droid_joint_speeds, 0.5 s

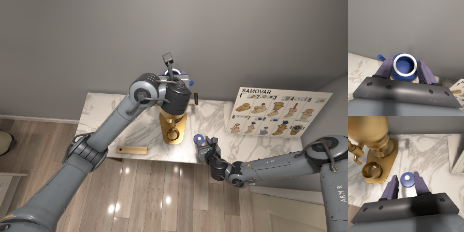R joints 63 30 -144 101 38 -53 -91, 412 -127 86, 70 23 -67, 31 -95 0, 42. L joints 38 9 -40 106 -62 -98 -73, 574 38 409, 79 11 -61, 13 -99 -1, 62. Torso joints 568. Base. Head 5 69. Camera 216 4 915, 36 3 -93, 8 -100 0

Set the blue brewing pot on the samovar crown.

[0.00, 0.00, 0.00, 0.00, 0.00, 0.00, 0.00, 0.55, 0.01, 0.02, -0.03, -0.01, 0.00, 0.02, 0.04, 0.15, 0.000, 0.000, 0.000, 0.000, 0.00, 0.00]
